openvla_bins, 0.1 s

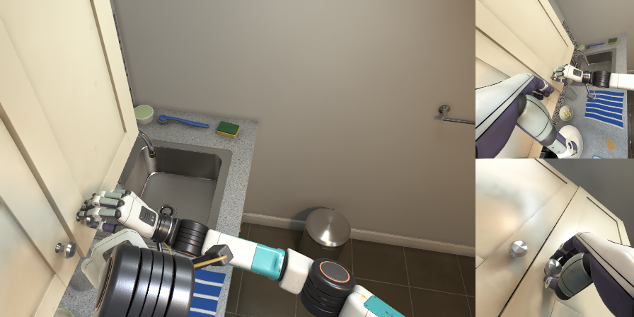R -307 124 804, -100 3 8, -8 -68 -73, 23, tips 15 29 121, 21 70 123, 4 66 122, -12 65 120, -27 67 108. L -137 172 549, -3 66 75, 59 62 -52, 93, tips 15 10 122, 21 -103 119, 4 -105 123, -13 -106 119, -28 -101 98. Camera 2221, 3 -66 -75

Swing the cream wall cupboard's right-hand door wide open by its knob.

141 128 128 127 126 125 23 127 125 130 128 130 130 128 129 129 128 128 128 128 128 128 128 128 128 128 128 128 255 128 128 128 128 128 128 128 128 128 128 128 128 128 128 128
